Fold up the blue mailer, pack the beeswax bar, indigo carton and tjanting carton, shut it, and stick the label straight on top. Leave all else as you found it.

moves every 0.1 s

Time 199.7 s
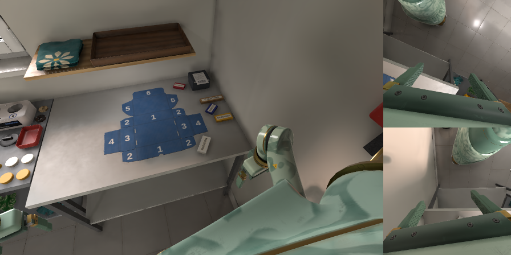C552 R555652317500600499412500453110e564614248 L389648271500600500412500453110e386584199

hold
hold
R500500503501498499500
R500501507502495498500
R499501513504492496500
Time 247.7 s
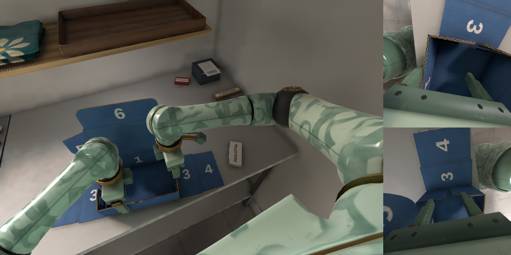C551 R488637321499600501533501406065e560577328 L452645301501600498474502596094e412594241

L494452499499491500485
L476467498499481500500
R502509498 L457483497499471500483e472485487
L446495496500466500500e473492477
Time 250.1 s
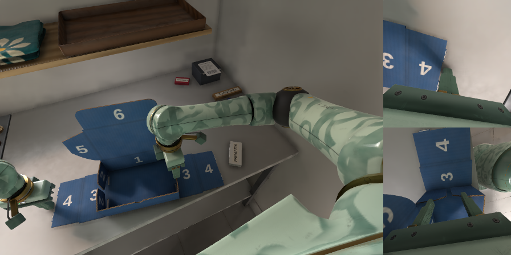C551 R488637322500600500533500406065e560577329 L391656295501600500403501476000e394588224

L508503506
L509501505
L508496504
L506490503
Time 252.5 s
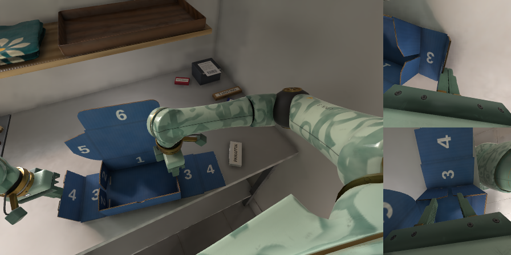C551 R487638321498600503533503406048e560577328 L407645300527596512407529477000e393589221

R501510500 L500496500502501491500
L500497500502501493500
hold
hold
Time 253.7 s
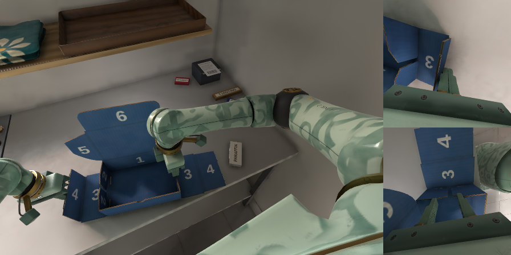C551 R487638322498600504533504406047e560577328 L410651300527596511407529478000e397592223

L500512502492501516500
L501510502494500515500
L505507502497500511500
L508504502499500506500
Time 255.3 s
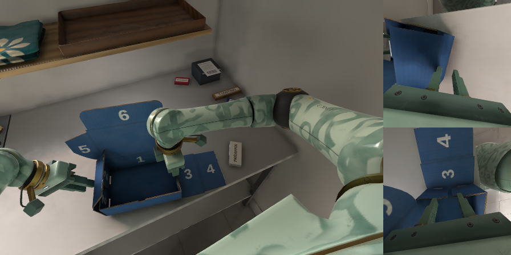C551 R487638322498600504534504406047e560577328 L427637304548586517416551480026e396591223

L520503506502500493500e511510502
L521504506500500501510e510507506
L522504506498500508500
R501510498498500500500 L519503506498500512500
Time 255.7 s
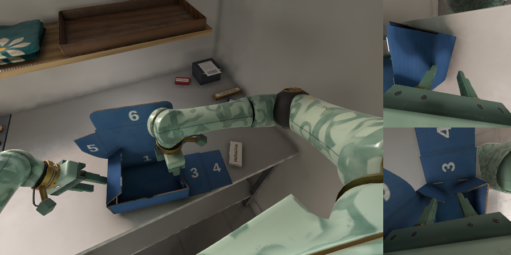C551 R488638323499600506533506406051e560577328 L433639306548586517416551481050e400594224

L516502506501498514500
L514501506505495515496
L510502506509494514500
L506507505511495514500
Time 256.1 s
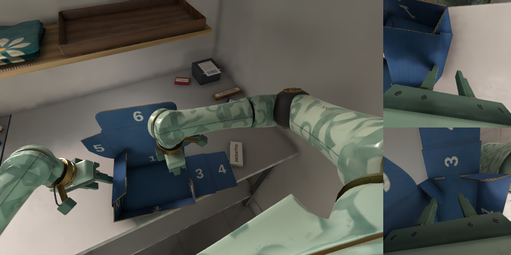C551 R489639323500600507532507405051e560577328 L436639307530593521409535479043e401595225

L505513505511496515500
L504519505511496516494
L505524505510497516500
L502521504511497516497
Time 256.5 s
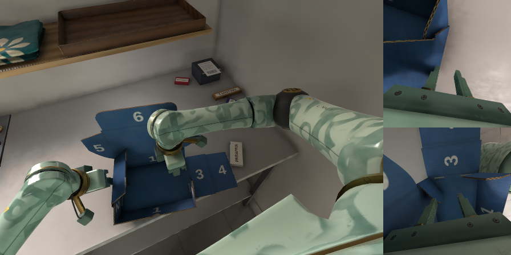C551 R488639322499600506532506405050e560578328 L436642308509592537404518478036e404599220

L501519503511498516500
L501513503511499515500
L502509503510500510500
L502507502508500505500
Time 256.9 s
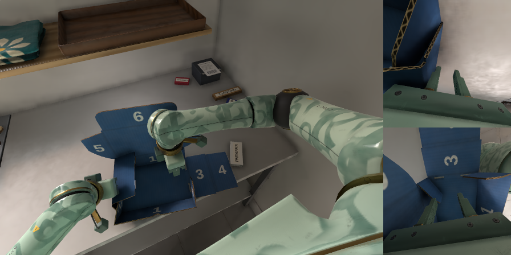C551 R488639322499600506532506406050e560578328 L435648310489585552403502477031e408603216

L500507500505500503500
L498507498502501503491
L496506498
L494505498501500504478
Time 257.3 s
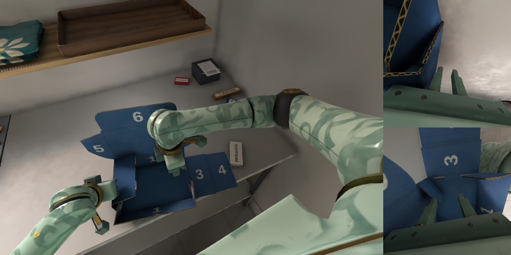C551 R488639322499600505533506406050e560578328 L435648309490583555403503477022e408603215

hold
hold
hold
hold
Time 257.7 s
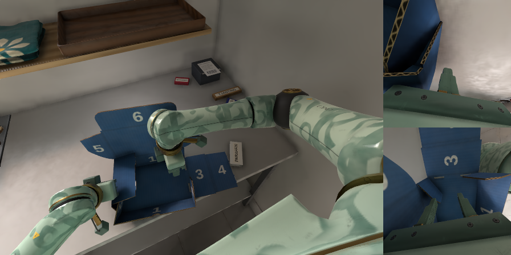C551 R488639322499600506533506406050e560578328 L434648309489583555403503476000e408603214

hold
hold
hold
hold
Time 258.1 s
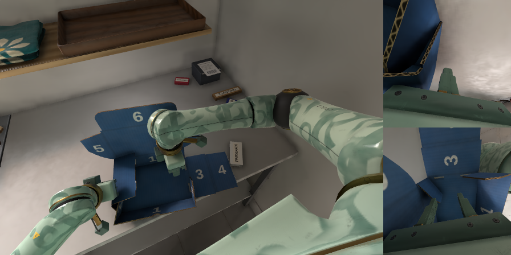C551 R488639322499600506533506406050e560578328 L434648309489583555403502476000e408603214

hold
hold
hold
hold
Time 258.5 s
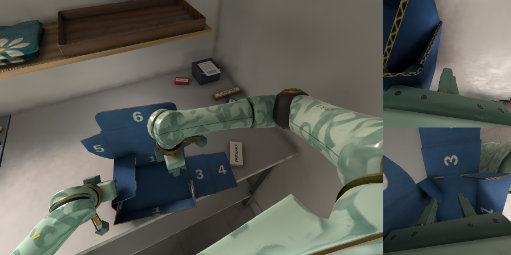C551 R488639322499600506533506406050e560578328 L434648309488583555403502476000e408603214

hold
hold
hold
hold
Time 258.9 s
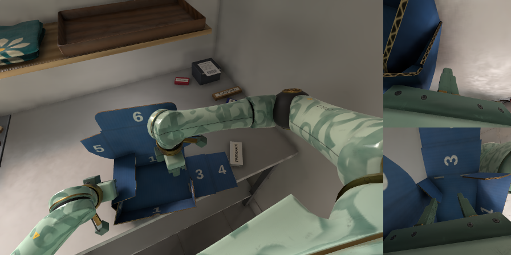C551 R488639322499600506533506406050e560578328 L434648309489583555403502476000e408603214

hold
hold
hold
R499497497
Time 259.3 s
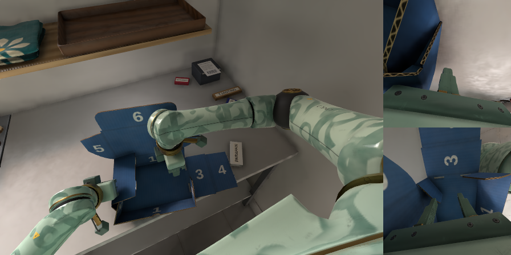C551 R488639322499600506533506406050e560578328 L434648309489583555403502476000e408603214

R502486495498500500517
R515479491503503501500
R530478484508507502536
R537486475510509503500 L497504499
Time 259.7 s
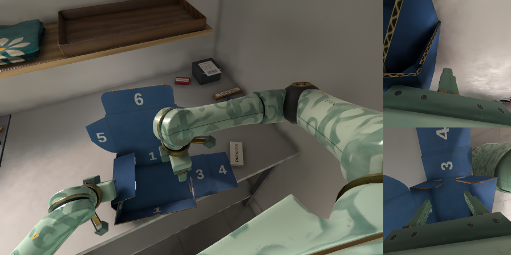C551 R492633319498600508530509405081e566574329 L434648309489583555403503476000e408603214

R534493470510509503500
R521498478507506502500
hold
hold
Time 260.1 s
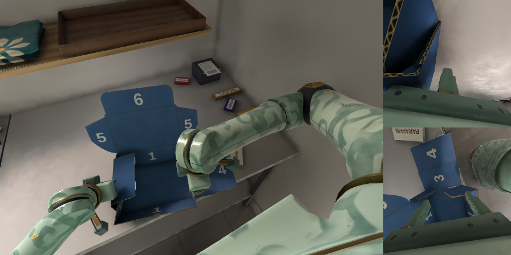C551 R503630310495598521519521404085e572574328 L434648309489583555403502476000e408603214

hold
R500501500500500499520
R500502500
R499507500
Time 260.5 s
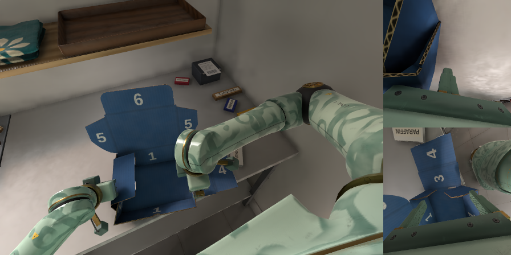C551 R503630310496598521520521404105e571574328 L434648309489583555403503476000e408603214

R499511501
R500510502
R500507504499500500500
R498504508
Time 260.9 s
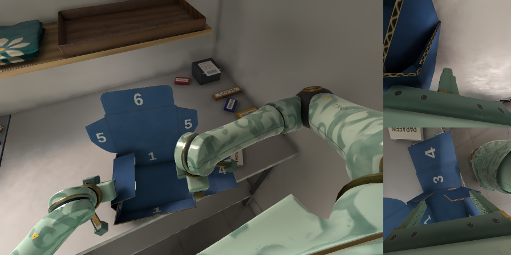C551 R503634310496598520520520404106e572576327 L434648309489583555403502476000e408603214

R497502512498501499500
R497503514 L498505500501501503500
R497504515499500500500 L498505500
R498506516499500500500 L497506499
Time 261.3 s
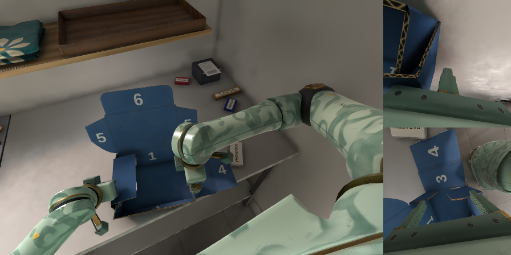C551 R502634315497599516519516403106e572574328 L434648309489583555403502477000e408603214

R498507516499500500500 L497507499
R498508514 L497507499
R498508511501500499500 L497507499
R499508509501500499500
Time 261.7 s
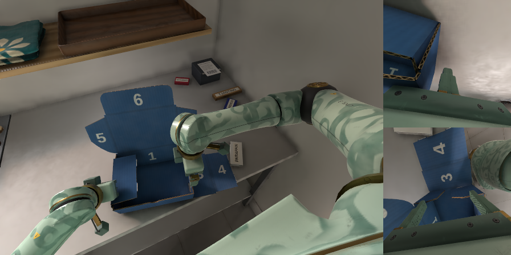C551 R501635321497599513519513403105e573574328 L434649309489583555403503477000e408603214

R499508507
R500507505501500500500
hold
hold
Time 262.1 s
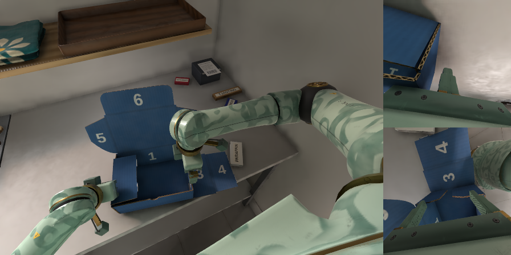C551 R500636322498599511520511403105e573574328 L434649309490583555403503477000e408603214

hold
R500506500499499499500
R499508499495499498497
R500508498495499498500
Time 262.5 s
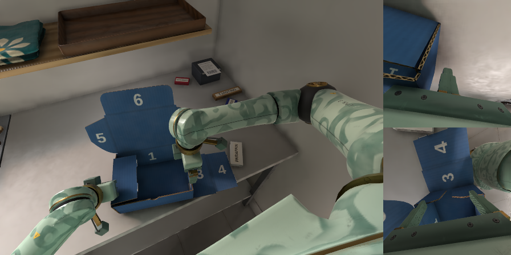C551 R500636322498600508520508402104e572573328 L434649309489583555403503477000e408603214

R501507497498499499493
R501508496498500499500
R502509494496500499493
R502510493495500498500
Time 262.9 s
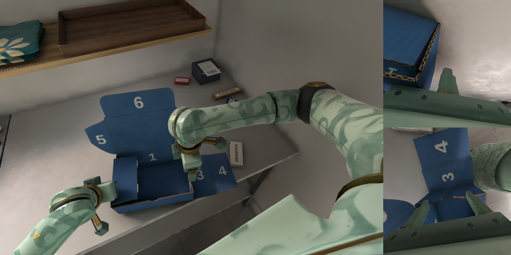C551 R500637322499600505521505402088e572573328 L434649309489583555403503477000e408603214

R502510495495500498496
R502511496496500499500
R501511498497500499500
R501511498
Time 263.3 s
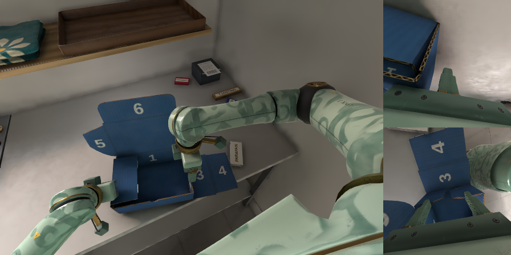C551 R500637321500600501521501402082e572574329 L434649309489583555403502477000e408603215

hold
hold
R502511499498500499493
hold
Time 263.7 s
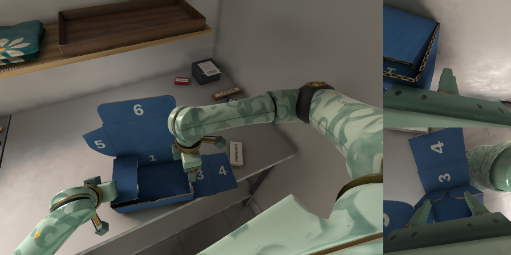C551 R500637321500600500521500402081e572573329 L434649309489583555403502477000e408603215

hold
hold
R501509500500500499495
hold
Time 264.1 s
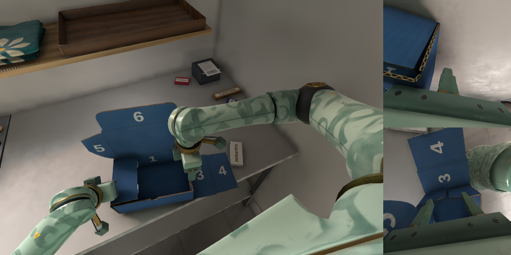C551 R501638320500600500521500402068e572574328 L434649309489583555403502477000e408603215

L500501500499501500500
L506492500495503495500
L509484500492504490500
R501508499499500500500 L508481500490504487500
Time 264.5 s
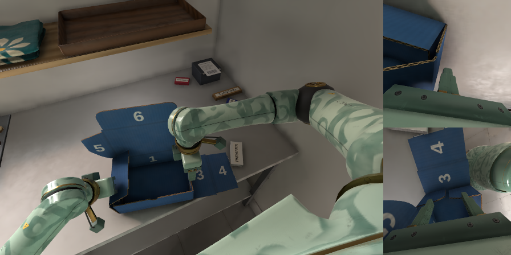C551 R501638320501600500521500402068e572574328 L437645309501588547403511480000e406601217

L505483500490503486500
L503484499490503485500
L502486499490503484500
L502488499490504483500
